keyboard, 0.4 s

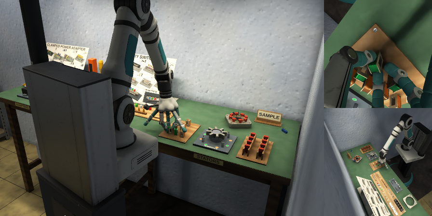R 34 607 1159, 10 99 -13, 59 5 81, 21, tips 0 -19 147, 112 -37 129, 11 15 147, -11 15 147, -113 -37 129. Base. Camera 644, 0 40 92, 100 0 0

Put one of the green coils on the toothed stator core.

> d1 x20 thumb 0 10 -6 index -5 2 4 middle -6 -7 -6 ring 6 -7 -6 little 4 2 4
